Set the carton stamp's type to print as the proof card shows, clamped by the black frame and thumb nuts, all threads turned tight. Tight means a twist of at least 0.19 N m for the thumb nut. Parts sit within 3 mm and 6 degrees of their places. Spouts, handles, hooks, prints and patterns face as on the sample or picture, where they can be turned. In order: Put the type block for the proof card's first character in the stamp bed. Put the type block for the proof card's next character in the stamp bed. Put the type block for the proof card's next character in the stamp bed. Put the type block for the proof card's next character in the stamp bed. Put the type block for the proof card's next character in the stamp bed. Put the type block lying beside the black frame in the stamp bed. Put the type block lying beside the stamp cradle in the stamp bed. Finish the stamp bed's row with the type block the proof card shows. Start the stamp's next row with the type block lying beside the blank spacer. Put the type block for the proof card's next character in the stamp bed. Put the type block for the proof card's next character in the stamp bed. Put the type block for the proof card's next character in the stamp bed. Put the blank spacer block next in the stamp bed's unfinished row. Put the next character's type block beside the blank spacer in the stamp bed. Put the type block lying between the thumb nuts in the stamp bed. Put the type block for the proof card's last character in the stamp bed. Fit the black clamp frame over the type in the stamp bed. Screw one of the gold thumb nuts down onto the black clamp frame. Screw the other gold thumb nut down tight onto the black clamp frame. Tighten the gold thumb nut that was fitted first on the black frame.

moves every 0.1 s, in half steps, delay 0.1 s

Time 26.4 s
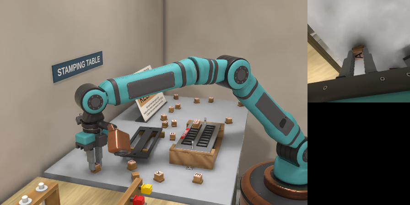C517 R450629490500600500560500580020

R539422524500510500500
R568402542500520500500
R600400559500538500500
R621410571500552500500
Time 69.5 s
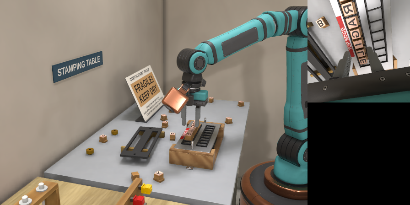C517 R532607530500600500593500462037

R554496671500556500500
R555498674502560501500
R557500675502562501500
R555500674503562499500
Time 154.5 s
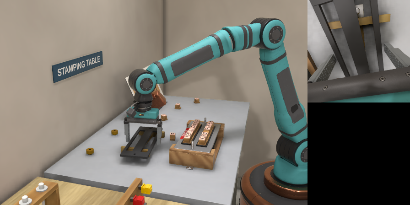C517 R488627533500600500403500523110

R502498501500500500477
hold
hold
hold
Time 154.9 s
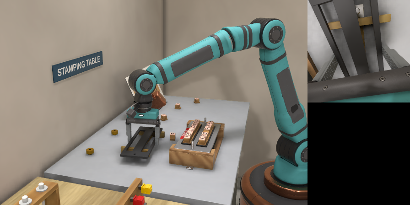C517 R488627533500600500403500523096

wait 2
R504478502
R511458501
R530432500
R551416498500502500500
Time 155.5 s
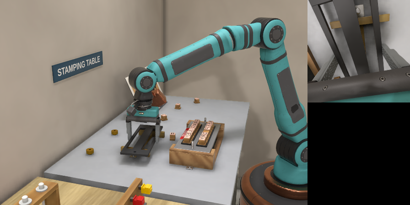C517 R489623533500600500403500523096

R575414496500504500500
R593422496500506500500
R606436494500508500500
R614450496500508500500
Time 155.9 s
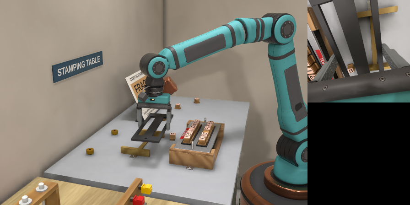C517 R501611533500600500403499525096

R619464495498508499500
R622476494498508499500
R624486495498508499500
R622494494500508500500
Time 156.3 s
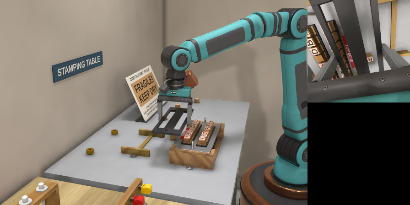C517 R520605532499600500405499530096

R612506495
R596516496501504498500
R567524498
R538524501
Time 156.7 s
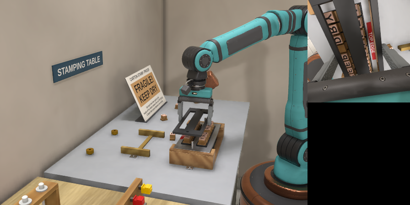C517 R537607531499600500406499533096

R518518501
hold
hold
hold
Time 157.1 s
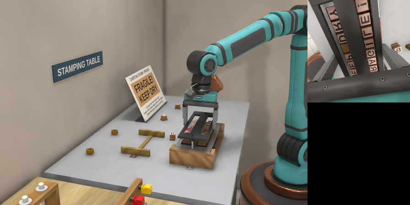C517 R540610530500600500406500533096

hold
R501500503
R501504503
R501508503
R502510501
R502510501
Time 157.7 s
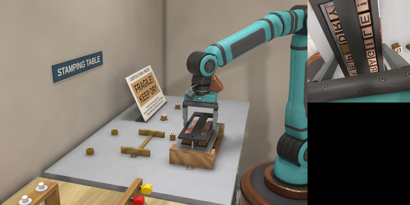C517 R540611531500600500406500533096

R502508501
R502506501
R501504503
R501504503
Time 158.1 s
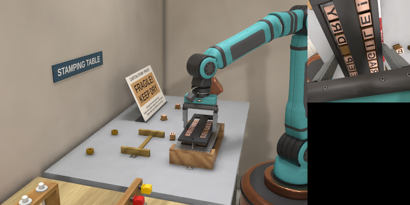C517 R540613530500600500406500533096

hold
R504502500
R504504500
R502508501
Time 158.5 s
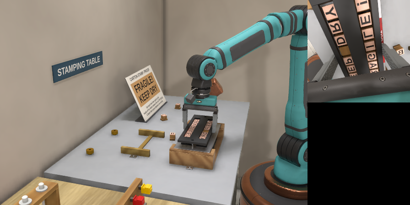C517 R540614531500600500406500533096

R501510503
R501512503
R501512503
R502510501
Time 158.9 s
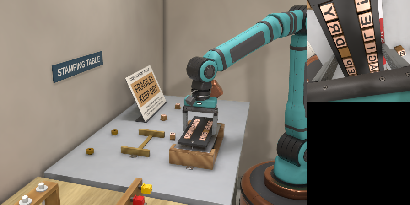C517 R540616530500600500406500533096

R502506501
hold
hold
hold
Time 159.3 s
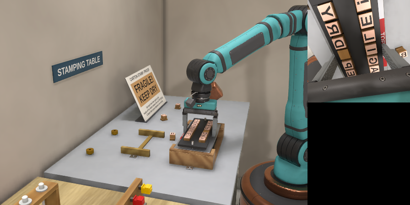C517 R540617530500600500406500533096

R502498501500500500514
hold
hold
hold
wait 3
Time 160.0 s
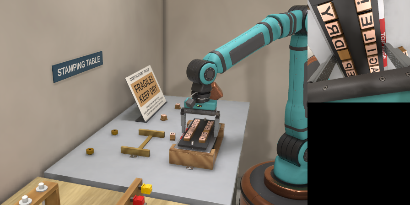C517 R540617530500600500406500533110

hold
R501476503
R496452503499498502500
R479418500499482502500
R458396497500460500460
R425406495500428500460
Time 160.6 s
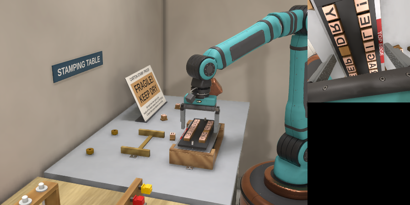C517 R539611530500600500405499531110

R396432493500402500460
R377464492500384500464
R366484490500374500500
R363496491499370502500
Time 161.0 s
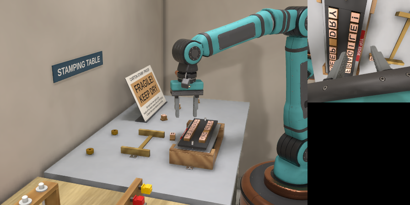C517 R525599529500600500401500484046

R361500492499370502500
R361502492499370502500
R362504490499370502500
R362508490499370502500
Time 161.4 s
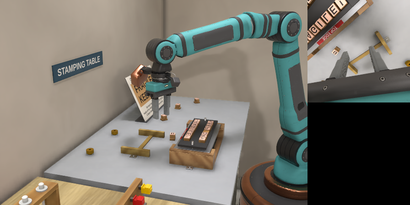C517 R502599527501600500438501422046

R361512492499368502500
R363518491499368502500
R362524493499370502500
R365530492499370502500
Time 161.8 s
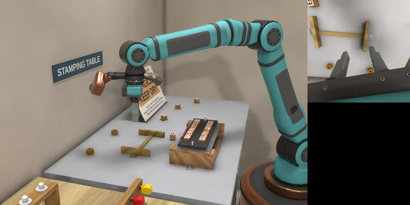C517 R479600525501600500507500400046

R368536491499372502500
R372544491499376502500
R379552493499386502500
R394560494499412502500
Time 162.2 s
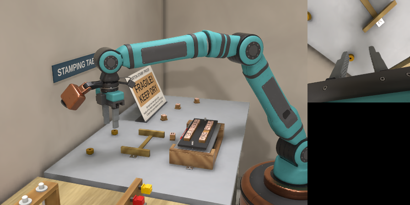C517 R457606524500600501572500431046

R412562495499440502500
R442554498500468500500
R469540499
R488522500
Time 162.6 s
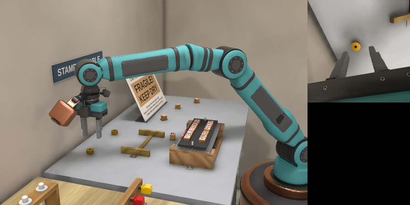C517 R441617522500600500594500466046

hold
hold
R501498503
hold
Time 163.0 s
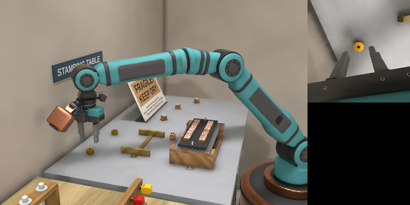C517 R440620522500600500595500467046

hold
R502514501
R502532501
R502548501
R501550503
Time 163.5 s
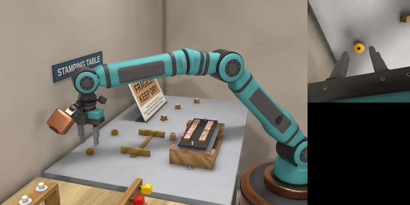C517 R440623522500600500594500467046

R501538503
R501522503
R502508501
hold
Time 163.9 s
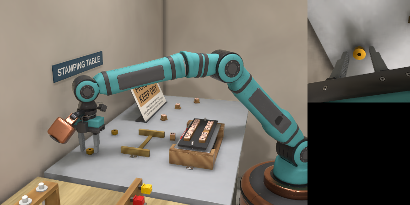C517 R439630522500600500594500467046

hold
R502498501498500499473
hold
hold
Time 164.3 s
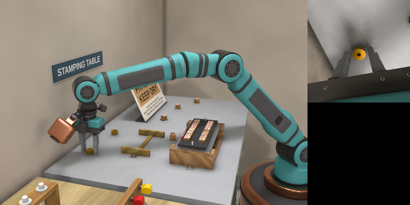C517 R439630522500600500594500467029

hold
hold
R502496501499500502493
hold
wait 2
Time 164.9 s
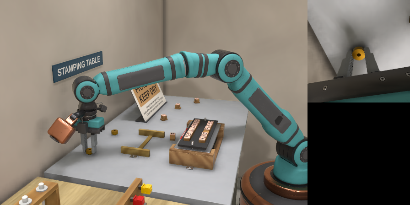C517 R439630522500600499594500467026

R505478503
R513454501500496500500
R535418494500482500500
R561392488500464500500
R591382479500432500500
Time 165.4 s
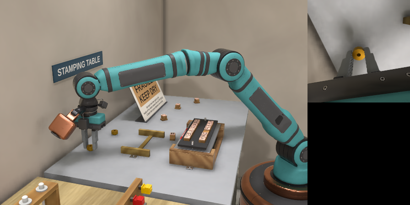C517 R441625522500600500595500470026

R614384476500406500500
R632400472500386500500
R643414472500380500500
R653430467501376498500
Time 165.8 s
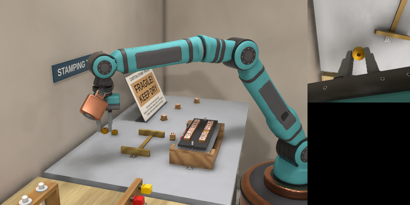C517 R457607518499600500599501516026

R658444466501376498500
R663460464501374498500
R666472463501374498500
R666482463500374500500
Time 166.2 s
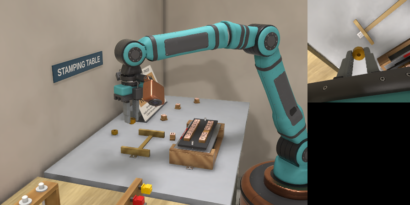C517 R482597513499600500565500576026

R666488463501376498500
R661494465501384498500
R651500466501398498500
R632508472501422498500
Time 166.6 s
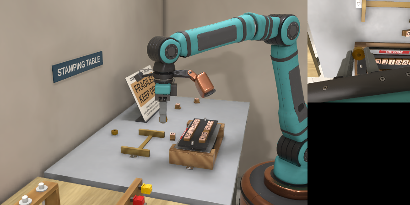C517 R509595506499600500500500600026

R608518477499448497500
R574524486
R545526493
R522516498500496500500
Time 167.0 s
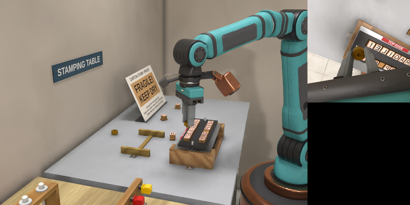C517 R528597502500600500465500594026

R509506500
hold
R502498501
hold
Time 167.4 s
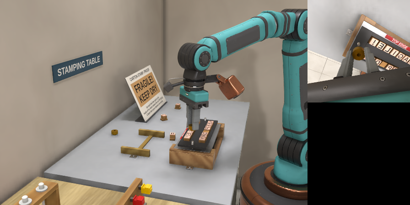C517 R530600502500600500463500593026

hold
R502510501
R502522501
R502534501
R502538501
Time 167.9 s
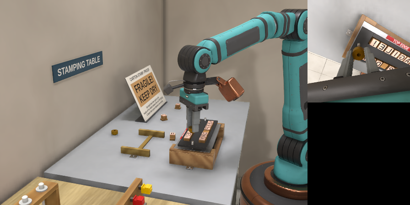C517 R530602502500600500463500593026

R502534501
R502530501
R502524501
R502518501
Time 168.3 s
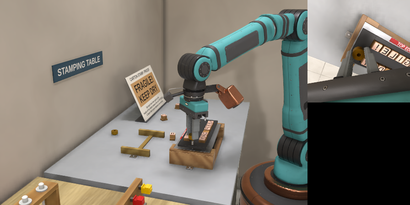C517 R530608501500600500463500593026

R503512504
R503510504
R501512503
R502514501500508500500
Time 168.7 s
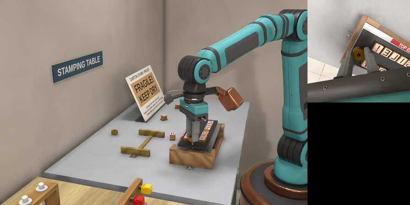C517 R530610502499600500463500593026

R502514501500546500500
R502514501500592500500
R502514501498626499500
R504514502498640499500
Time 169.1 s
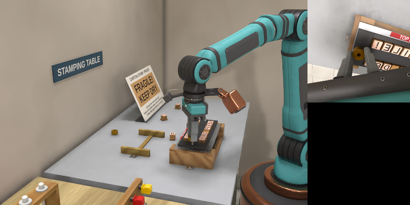C517 R530610502499600501492499600026

R504514502498644499500
R504514502498646499500
R502514501498648499500
R502502501497646501500
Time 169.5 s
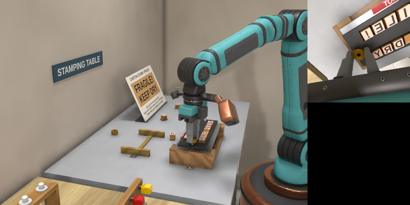C517 R530611502500600501567499574026

R502502501499646502500
R502502501499646502500
R502502501499646502500
R502502501499646502500
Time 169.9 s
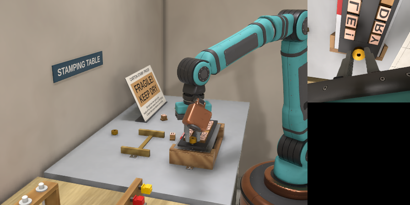C517 R530611502501600500600499501026

R502500501499646502500
R502500501499646502500
R502500501501646503500
R502500501502646501500
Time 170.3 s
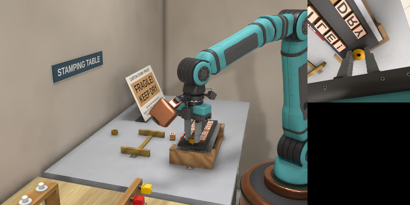C517 R530611502501600500568499427026

R502500501502646501500
R502500501502646501500
R500500500502646501500
R500500500500646500500
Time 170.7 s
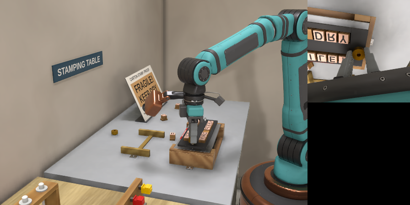C517 R530611502500600499493499400026

R501500498500646500500
R501500498500646500500
R501500498501646498500
R500500500501646498500
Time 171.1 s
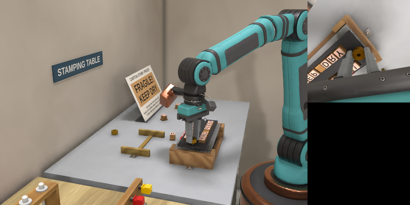C517 R530611502499600500421499438026

R500500500501646498500
R500500500499646497500
R500500500498646499500
R500500500498640499500
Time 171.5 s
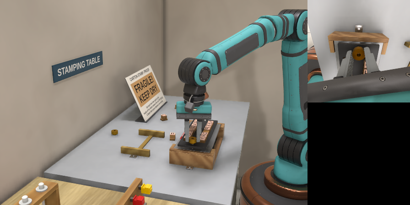C517 R530611502499600500401499516026

R500500500498602499500
hold
hold
hold
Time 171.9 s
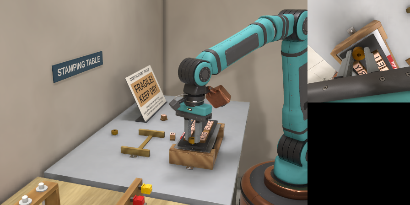C517 R530611502499600501423499564026

hold
hold
R500500500498500499510
R500502500498492499508
R502502501498454499500
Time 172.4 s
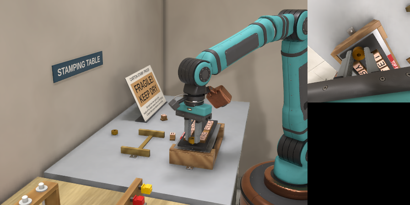C517 R530611502499600500424499565034

R504498502500410500500
R504496502500374500500
R502496501500360500500
R502496501500354500500
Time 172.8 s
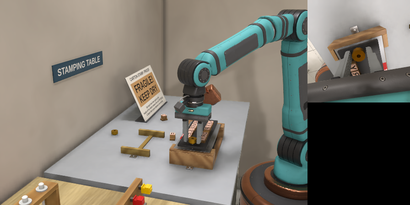C517 R530612502500600500405500531034

R502496501499354502500
R504496502499352502500
R504496502499354502500
R501496503499354502500
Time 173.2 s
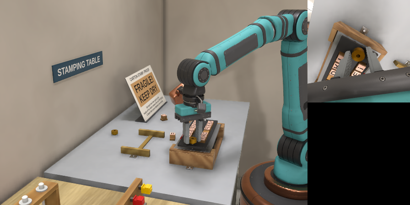C517 R530612501500600500413500451034

R501498503499354502500
R501498503499352502500
R502498501499352502500
R502496501499354502500
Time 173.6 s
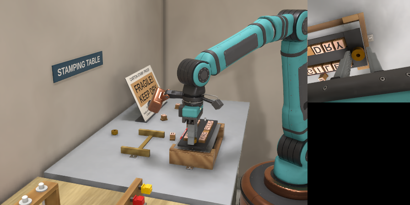C517 R530612502500600500478500402034

R502496501499354502500
R504496502500354500500
R504496502500354500500
R502498501500354500500
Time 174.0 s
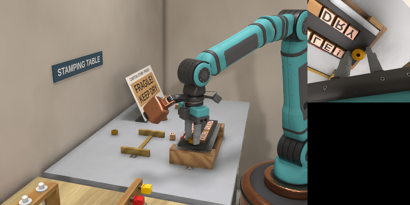C517 R530612502500600500558500418034

R501498503500354500500
R501498503500352500500
R501496503498352499500
R502496501498354499500
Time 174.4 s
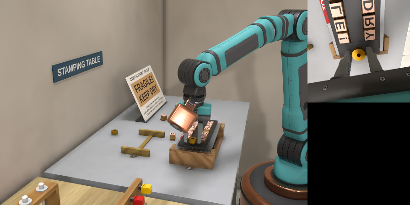C517 R530612502500600501599500488034

R502496501498354499500
R502498501500354500500
R502498501500354500500
R501498503500354500500
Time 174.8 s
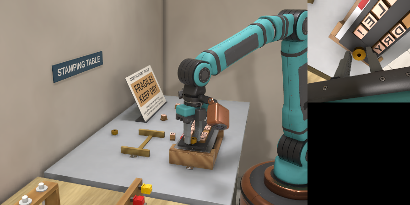C517 R530612502500600500576500566034

R501496503500354500500
R501496503500352500500
R502496501502360501485
R502496501502400501500
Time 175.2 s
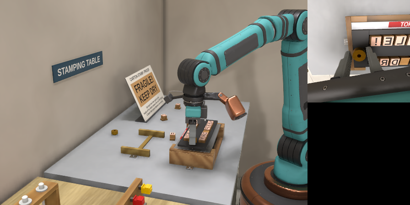C517 R530612502500600499502501600034

R502498501502452501500
R502498501502526501500
R502498501500586500492
R502498501500626500500
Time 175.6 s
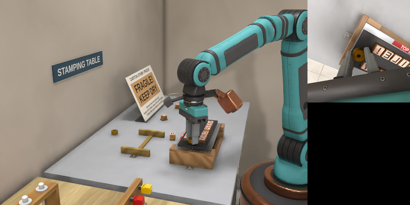C517 R530612502500600499465500594026

R502498501500640500500
R502498501500646500500
R503498499500646500500
R503498499500648500500
